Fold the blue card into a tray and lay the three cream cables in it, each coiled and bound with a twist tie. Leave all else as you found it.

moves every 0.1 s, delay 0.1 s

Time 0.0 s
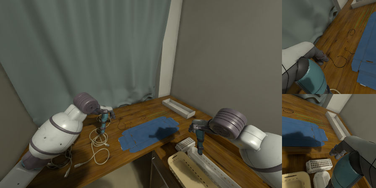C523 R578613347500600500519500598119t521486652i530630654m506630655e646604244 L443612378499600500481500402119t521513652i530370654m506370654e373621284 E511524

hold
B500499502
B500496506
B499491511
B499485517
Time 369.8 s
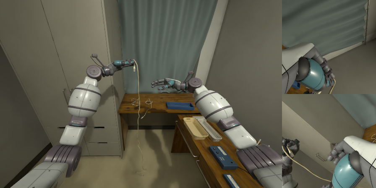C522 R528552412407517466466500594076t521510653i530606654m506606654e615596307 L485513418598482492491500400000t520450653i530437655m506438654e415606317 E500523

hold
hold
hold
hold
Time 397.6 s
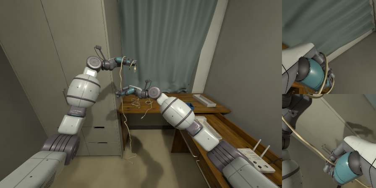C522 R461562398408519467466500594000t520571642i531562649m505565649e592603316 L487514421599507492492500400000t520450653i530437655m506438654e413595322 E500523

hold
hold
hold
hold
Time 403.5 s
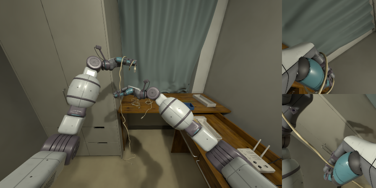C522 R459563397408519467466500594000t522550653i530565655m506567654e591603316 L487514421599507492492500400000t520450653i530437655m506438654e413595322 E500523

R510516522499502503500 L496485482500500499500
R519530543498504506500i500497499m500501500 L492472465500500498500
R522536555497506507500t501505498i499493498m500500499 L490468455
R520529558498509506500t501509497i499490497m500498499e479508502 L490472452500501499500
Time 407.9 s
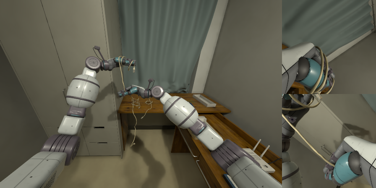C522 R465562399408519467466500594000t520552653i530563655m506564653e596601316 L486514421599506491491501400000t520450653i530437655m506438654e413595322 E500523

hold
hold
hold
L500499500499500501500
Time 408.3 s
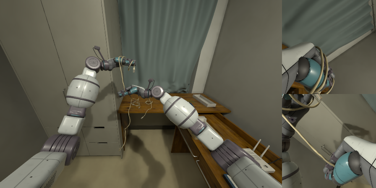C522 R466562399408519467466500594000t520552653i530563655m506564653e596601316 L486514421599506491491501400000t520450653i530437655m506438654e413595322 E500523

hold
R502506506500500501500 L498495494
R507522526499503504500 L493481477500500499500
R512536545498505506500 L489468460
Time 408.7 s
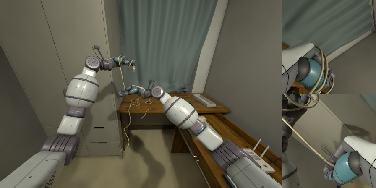C522 R466564401407518467466500594000t520552653i530563655m506564653e595602316 L485512419599506491491500400000t520450653i530437655m506438654e413595322 E500523

R512538555498507507500 L488467451499500499500
R511528559498510506500e473508505 L489474448499501499500
R509518562499514503500e477496510 L490486445
R508503563500516500500e479483516 L492497444
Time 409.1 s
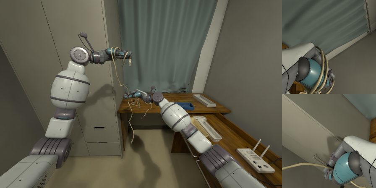C522 R471577424403509477477500597000t519552653i530563655m506564653e585609316 L481500399600504492492500400000t520450653i530437655m506438654e405596319 E500523

R505487559500515497500e482469521 L495512447500501501500
R504470554501512493500e486453525 L495526453501501503500
R503455545501509488500 L496540460501501504500
R503445537501507483500 L497548468500501505500
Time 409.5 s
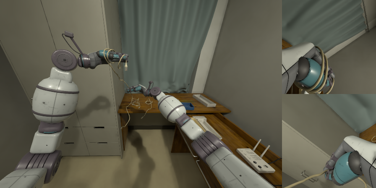C522 R473572446401513493493500600000t520552653i530563655m506564653e576597324 L478504380600505492492500400000t520450653i530437655m506438654e397605311 E500523

R502442526501505477500 L498551478500501507500
R503443517501503473500 L498549485500501509500
R504444509501502471500 L497549492501501510500e488519475
R505445503501501469500 L495549497501501510500e489517477
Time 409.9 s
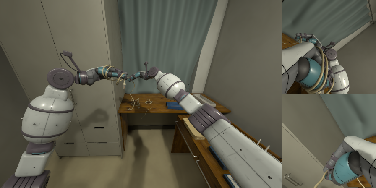C522 R475548459411546499499500600000t519552653i530563655m506564653e571566334 L477528369598515492492500400000t520450653i530437655m506438654e390618298 E500523

R507445496500501469500 L492548505500500510500e489513479
R510446487500501469500 L489547512500500510500
R513447475501500469500 L487546522501500510500
R515450465500499470500e495441488 L486544530501500510500
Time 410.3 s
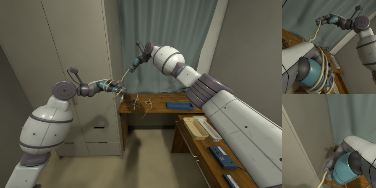C522 R480527455438579500500500600000t519552653i530563655m506564653e562534335 L473548372595529491491500400000t520450653i530437655m506438654e386624289 E500523

R516455455500500473500e510451487 L486539540500499509500
R514461446500500478500e523463487 L489533548500499507500
R509472438499499485500e535477487 L493525555501499505500
R504483434499499492500 L498517559
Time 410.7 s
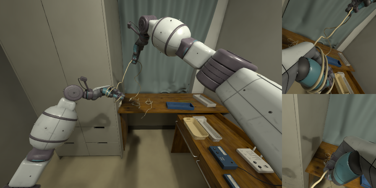C522 R487511439467594501501499600000t519552653i530563655m506564653e567513330 L468563387592538491491500400000t520450653i530437655m506438654e385623289 E500523

R497496432 L504505561500499501500
R491507433498498501500 L509494560
R484519436497494507500e537521496 L515482557500499498500
R479529443497491514500e538535498 L519474550500499496500
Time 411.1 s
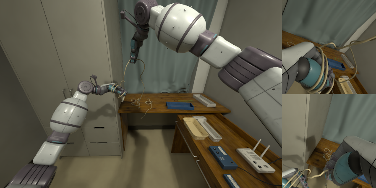C522 R486508411473596502501498600000t519552653i530563655m506564653e584512326 L469567411591540491490500401000t520450653i530437655m506438654e394615302 E500523

R477538454496487520500e536551500 L522466540500498494500
R478543465494485524500 L523462530500498493500
R480544475493484527500 L521459521499498492500
R482546484493485528500 L517459513499499492500
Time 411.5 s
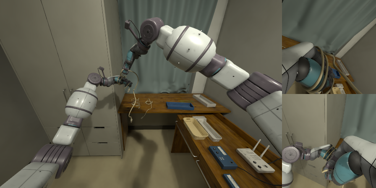C522 R476521392451587494486499599000t519552653i530563655m506564653e598531326 L477554429594533491490500400000t520450653i530437655m506438654e406604316 E500523

R484548494492487528500 L513457504499499491500
R487550502491489529500e509581491 L510455496500499491500
R491554510490493530500 L506453488499500491500
R496557517489496530500 L503451482499500490500
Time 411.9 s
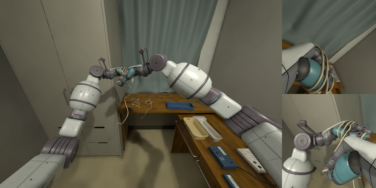C522 R469541390423558474468499595000t520554652i530566656m506564653e604562324 L483534430598520492492501400000t520450653i530437655m506438654e412598321 E500523

R498560521488497530500t502508497 L500447477498501490500
R498558519489498526500 L499452478498502492500
R500533514494500517500 L497472487
L498491495
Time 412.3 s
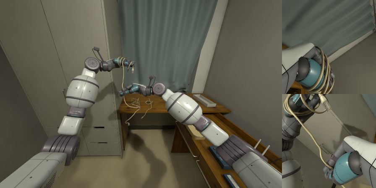C522 R468560397409525467466500594000t520554652i530565656m506564653e600595316 L484516423599508492492501400000t520450653i530437655m506438654e413596322 E500523

R500500499
hold
hold
L501501500
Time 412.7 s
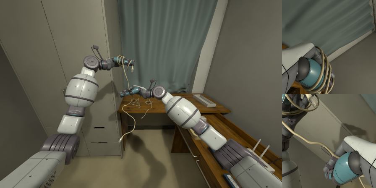C522 R468562399408519466466500594000t520554652i530565656m506564653e599600315 L483513422599507491491500400000t520450653i530437655m506438654e413595323 E500523

R501501501 L501501500
hold
R500500500
hold
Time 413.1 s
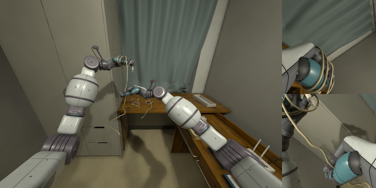C522 R468563399408519466466500594000t520554652i530565656m506564653e599600315 L483514422599507491491500400000t520450653i530437655m506438654e413595322 E500523

hold
hold
hold
hold
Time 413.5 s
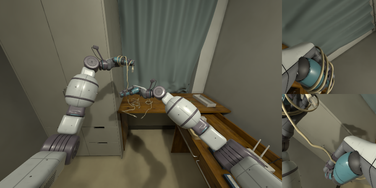C522 R468562399408519466466500594000t520554652i530565656m506564653e599600315 L483514422599507491491500400000t520450653i530437655m506438654e413595322 E500523

hold
hold
hold
hold
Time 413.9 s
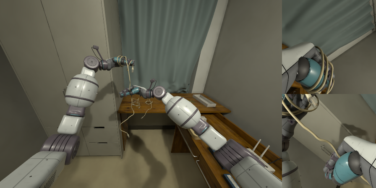C522 R468562399408519466466500594000t520554652i530565656m506564653e599600315 L483514422599507491491500400000t520450653i530437655m506438654e413595322 E500523

hold
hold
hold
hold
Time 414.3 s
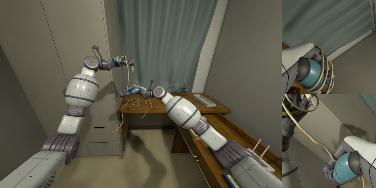C522 R468562399408519466466500594000t520554652i530565656m506564653e599600315 L483514422599507491491500400000t520450653i530437655m506438654e413595322 E500523

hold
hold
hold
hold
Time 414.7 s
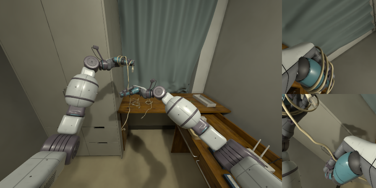C522 R468562399408519466466500594000t520554652i530565656m506564653e599600315 L483514422599507491491500400000t520450653i530437655m506438654e413595322 E500523

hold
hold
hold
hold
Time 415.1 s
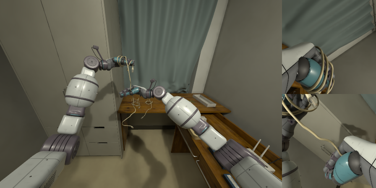C522 R468562399408519466466500594000t520554652i530565656m506564653e599600315 L483514422599507491491500400000t520450653i530437655m506438654e413595322 E500523

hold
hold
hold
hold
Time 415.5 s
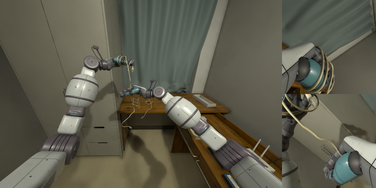C522 R468562399408519466466500594000t520554652i530565656m506564653e599600315 L483514422599507491491500400000t520450653i530437655m506438654e413595322 E500523

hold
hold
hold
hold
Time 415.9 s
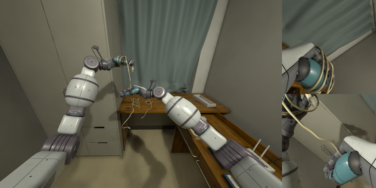C522 R468562399408519466466500594000t520554652i530565656m506564653e599600315 L483514422599507491491500400000t520450653i530437655m506438654e413595322 E500523

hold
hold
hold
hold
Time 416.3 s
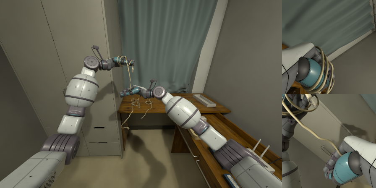C522 R468562399408519466466500594000t520554652i530565656m506564653e599600315 L483514422599507491491500400000t520450653i530437655m506438654e413595322 E500523

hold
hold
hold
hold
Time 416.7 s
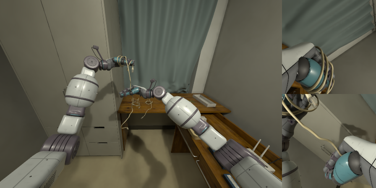C522 R468562399408519466466500594000t520554652i530565656m506564653e599600315 L483514422599507491491500400000t520450653i530437655m506438654e413595322 E500523

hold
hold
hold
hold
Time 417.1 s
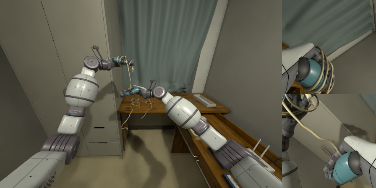C522 R468562399408519466466500594000t520554652i530565656m506564653e599600315 L483514422599507491491500400000t520450653i530437655m506438654e413595322 E500523

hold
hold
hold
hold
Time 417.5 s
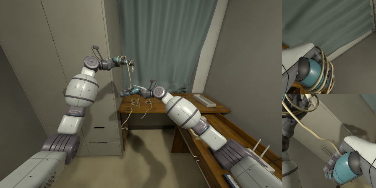C522 R468562399408519466466500594000t520554652i530565656m506564653e599600315 L483514422599507491491500400000t520450653i530437655m506438654e413595322 E500523

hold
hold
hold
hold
